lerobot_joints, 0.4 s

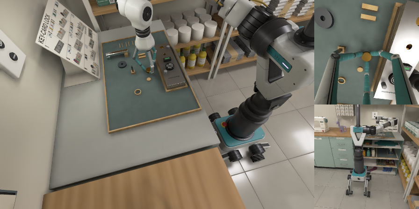R joints 130 59 -110 100 -76 91 58, 549 -276 885, 0 0 -100, -94 35 0, 29, tips 0 -21 199, 18 10 199, -18 11 199. Torso joints 188. Base. Camera 609 313 1466, -7 -53 -84, -97 24 -7
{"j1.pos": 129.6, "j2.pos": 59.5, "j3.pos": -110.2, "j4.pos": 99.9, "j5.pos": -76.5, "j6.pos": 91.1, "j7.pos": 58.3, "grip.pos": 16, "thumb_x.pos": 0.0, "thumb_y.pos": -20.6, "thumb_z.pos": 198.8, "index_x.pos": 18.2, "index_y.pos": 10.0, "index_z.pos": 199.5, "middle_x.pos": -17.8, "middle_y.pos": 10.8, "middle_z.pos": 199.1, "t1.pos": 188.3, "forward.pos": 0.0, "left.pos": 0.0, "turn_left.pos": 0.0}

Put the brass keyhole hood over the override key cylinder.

{"j1.pos": 130.8, "j2.pos": 59.2, "j3.pos": -109.3, "j4.pos": 99.1, "j5.pos": -75.6, "j6.pos": 92.9, "j7.pos": 58.1, "grip.pos": 8, "thumb_x.pos": 0.0, "thumb_y.pos": -10.7, "thumb_z.pos": 196.1, "index_x.pos": 4.1, "index_y.pos": 1.9, "index_z.pos": 194.7, "middle_x.pos": -4.5, "middle_y.pos": 2.8, "middle_z.pos": 194.6, "t1.pos": 188.3, "forward.pos": 0.0, "left.pos": 0.0, "turn_left.pos": 0.0}
